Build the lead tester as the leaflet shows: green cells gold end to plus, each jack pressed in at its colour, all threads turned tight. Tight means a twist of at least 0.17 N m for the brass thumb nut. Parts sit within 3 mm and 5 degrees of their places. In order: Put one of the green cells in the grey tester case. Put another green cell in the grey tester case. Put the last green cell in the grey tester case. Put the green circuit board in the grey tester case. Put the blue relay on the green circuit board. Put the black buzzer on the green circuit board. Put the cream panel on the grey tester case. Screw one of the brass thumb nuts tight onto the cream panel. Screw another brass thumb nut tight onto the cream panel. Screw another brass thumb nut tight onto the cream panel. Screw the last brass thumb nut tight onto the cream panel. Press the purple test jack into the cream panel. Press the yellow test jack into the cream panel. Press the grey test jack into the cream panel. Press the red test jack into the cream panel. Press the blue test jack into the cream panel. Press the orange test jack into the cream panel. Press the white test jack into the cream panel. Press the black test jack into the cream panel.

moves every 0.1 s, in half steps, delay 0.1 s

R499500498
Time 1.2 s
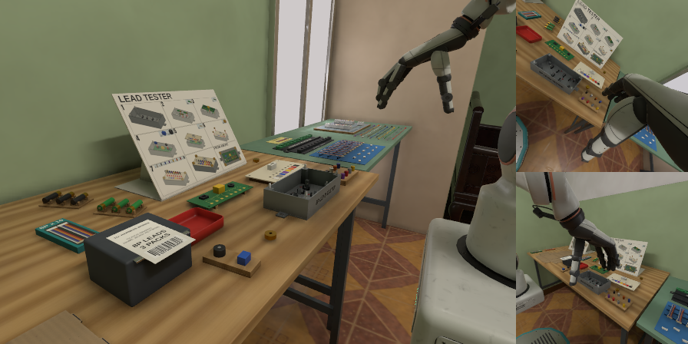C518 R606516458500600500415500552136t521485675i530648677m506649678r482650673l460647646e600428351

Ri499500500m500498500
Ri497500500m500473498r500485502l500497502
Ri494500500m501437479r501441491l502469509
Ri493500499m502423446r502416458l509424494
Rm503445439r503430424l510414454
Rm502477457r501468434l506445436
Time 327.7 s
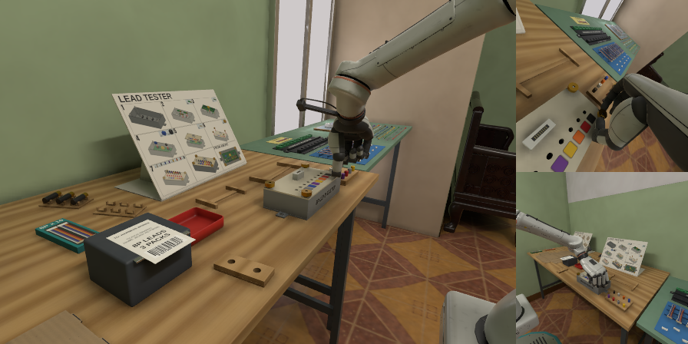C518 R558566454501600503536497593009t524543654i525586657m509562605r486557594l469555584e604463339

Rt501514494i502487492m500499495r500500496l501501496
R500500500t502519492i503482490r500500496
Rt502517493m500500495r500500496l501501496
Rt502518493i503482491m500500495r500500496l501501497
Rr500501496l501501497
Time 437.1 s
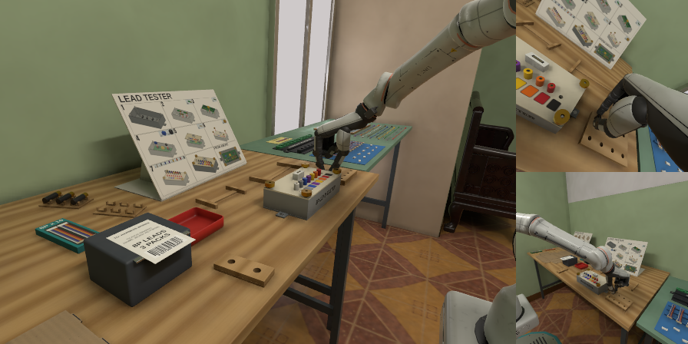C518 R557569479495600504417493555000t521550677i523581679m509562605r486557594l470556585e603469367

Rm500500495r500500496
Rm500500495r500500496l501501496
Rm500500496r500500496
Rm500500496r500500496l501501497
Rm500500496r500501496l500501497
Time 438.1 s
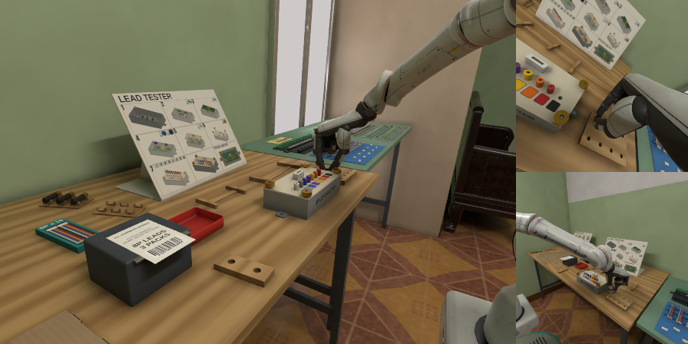C518 R557567479494600504417493555000t522552676i524580678m509563591r486558582l469558574e603469365

R489436472m500501498
R478440448r500502499
R471454431500502500500
R467474424
R469490428
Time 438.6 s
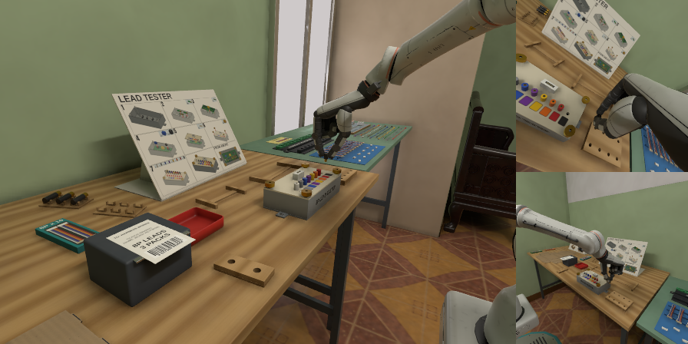C518 R551552467494600505417493556000t522552676i524580678m509564589r486560580l469559572e604464349

R475500438
R482508455
R489516476
R495516491
R498506497
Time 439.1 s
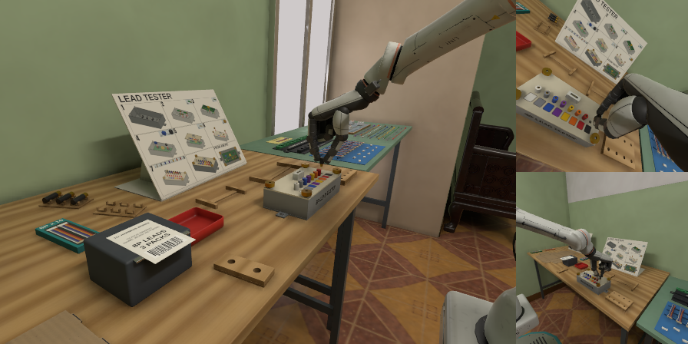C518 R546554455495600505417493556000t522552676i524580678m509564589r486560580l469559572e605463341

hold
hold
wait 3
R503500501t503520494r499501499
hold
hold
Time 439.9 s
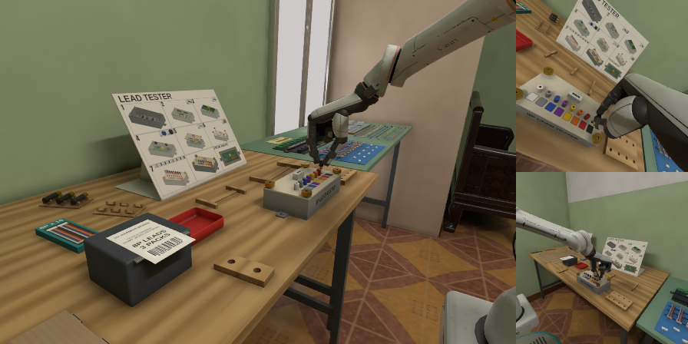C518 R546555455495600504417493556000t522552676i524580678m509564589r486561580l469559572e605463341

hold
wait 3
R504506495497500499500
R508512493
R504512495
R502508499
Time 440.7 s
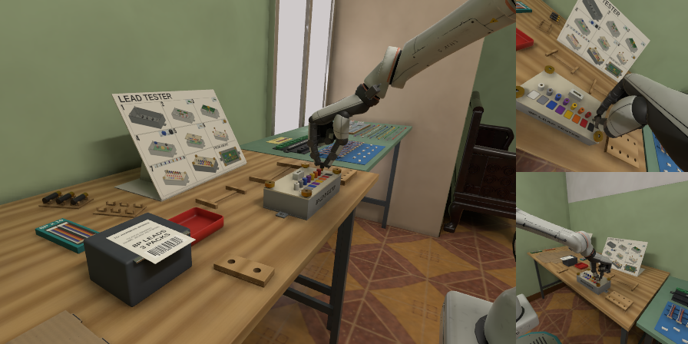C518 R547556454495600503417494556000t522552676i524580678m509564589r485561579l469559572e605463341

R499506503
R499504503
R499502503
R500504500
R501506497
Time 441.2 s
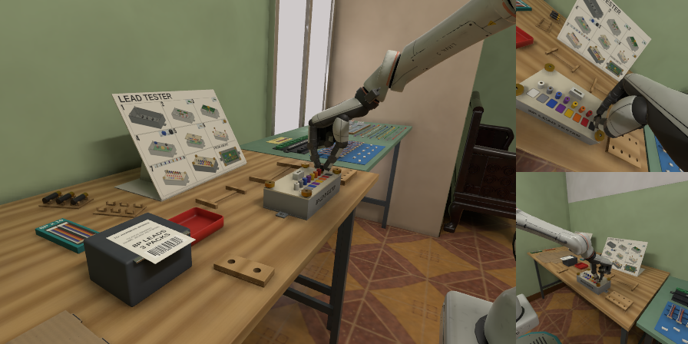C518 R547558454495600503417494556000t522552676i524580678m509564589r485561579l469559572e605463343

R502506495
Rt504519493
R501504497
hold
hold
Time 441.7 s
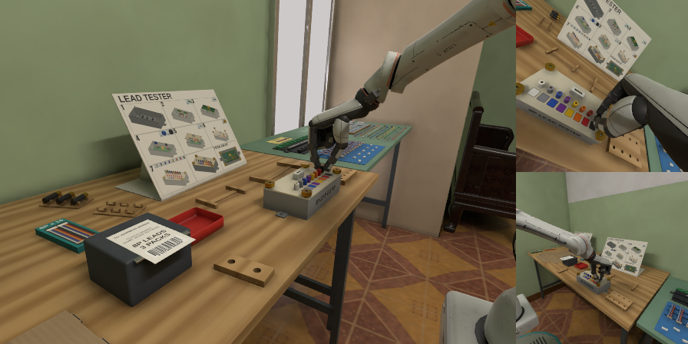C518 R547558454495600503417494556000t522552676i524580678m509564589r485561579l469559572e605463342

R501508497
R501510497
hold
R503508496
hold
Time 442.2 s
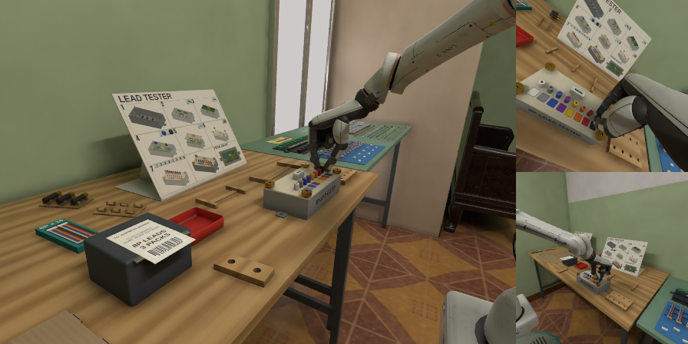C518 R547559454495600503417494556000t523553676i524580678m509564589r485561579l469559572e605463342

hold
R503512496t504523491i503475490
R503516496t505536484i506463482m500500501r500500501l500500501
R503518496t506541481i508459479
R503520496r500501500
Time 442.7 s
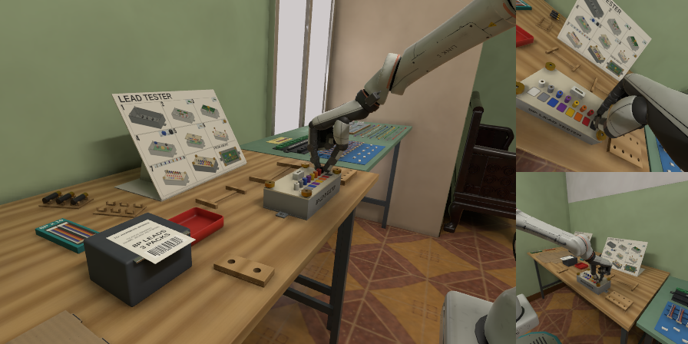C518 R547559454494600504417493556000t523553676i523580678m509564589r485561580l469559573e605463342

R503522496i509458478m500500499l501500499
R504522495
Rt504540481r500500499
hold
hold
R501510497t502521492i504477491
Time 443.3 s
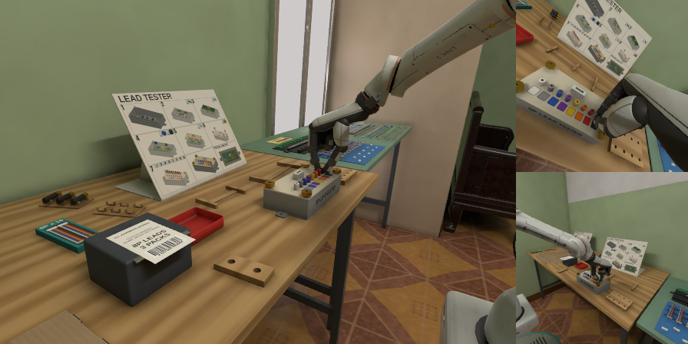C518 R547560454494600504417493556000t523554675i523581678m509564589r486561579l469559572e605463343

R502498499t501500500i500499500
R502496499t500499500i500501500
R502496499t500499500i500501500
Rt500499499i500501499
R502494499t500498499i500502499
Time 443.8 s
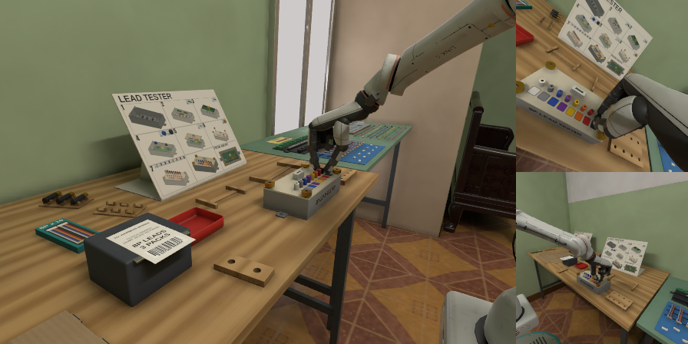C518 R547560454495600503417494556001t523551675i522584678m509564589r486561579l469559572e605463343

Rt500497499
Rt500498500i499502500
hold
Rm500500502r500499502l500499501
R499496498t499499501m500499507r500498506l501498505
R499482498t499498501m500499506r500498505
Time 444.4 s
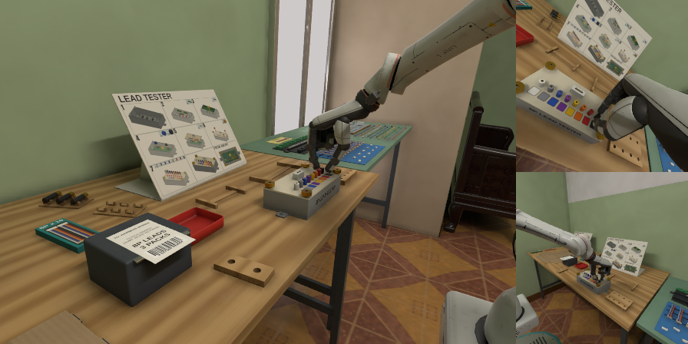C518 R547559454495600503417494556005t522548676i522587678m510563593r486559583l469558575e605463342

R500460500t499494501i500504500m499499510r500498509l501498508
R502434499t499489501i499510500m499500506l500499505
R502416499t499485501i499514500m499501506r500499507l500500504
R504410503t500483500i499516500m500500503r500500503l501500502
R507418508m500500503r500500503l501499503
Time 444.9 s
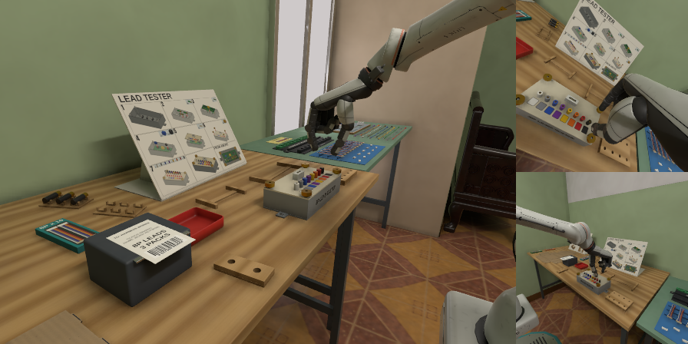C518 R548541454495600503417494556028t521532677i521601678m509563602r486558592l469557582e606463338

R511436517i500506500m500500503r500499502l501500502
R512458521m500500503l500499502
R508482514m500499502
hold
Rl501500500
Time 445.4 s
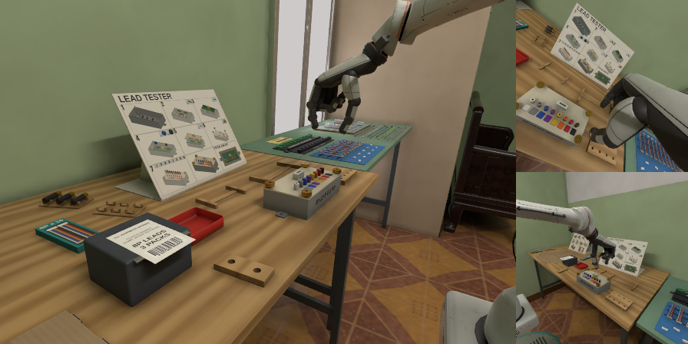C518 R550531458495600503417494556037t521526676i521607678m509562605r486557594l469555585e606463340

hold
hold
hold
hold
hold
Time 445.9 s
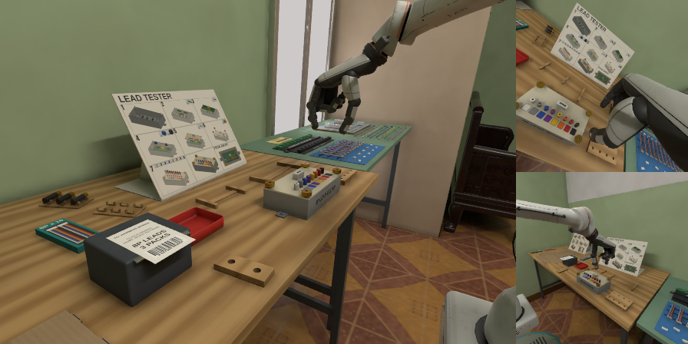C518 R550531458495600503417494556037t521526676i521607678m509562605r486557594l470555584e606463340

hold
hold
hold
hold
hold
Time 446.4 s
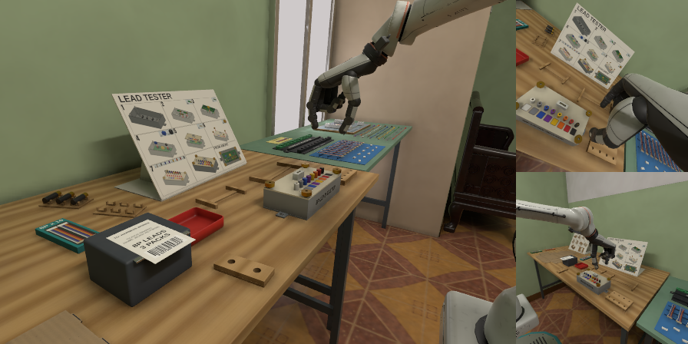C518 R550531458495600503417494556037t521526676i521607678m509562605r486557594l470555584e606463340

done
